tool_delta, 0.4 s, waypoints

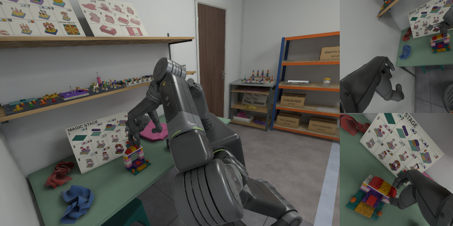R -264 511 894, -1 100 0, -77 0 64, 31, tips 16 21 124, 24 68 125, 7 67 125, -10 43 56, -22 42 51. L -105 245 490, 0 100 0, 98 0 -19, 28, tips 16 -17 106, 16 -77 107, 6 -44 74, -10 -40 66, -21 -39 60. Base. Camera 648, -3 34 94, 100 9 0

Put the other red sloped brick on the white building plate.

R453507450500500500539t499481500i500523500m500523500r500498509l501497504 L501501500500500499499t500501500i500499500m500500500l500500500 B500499500
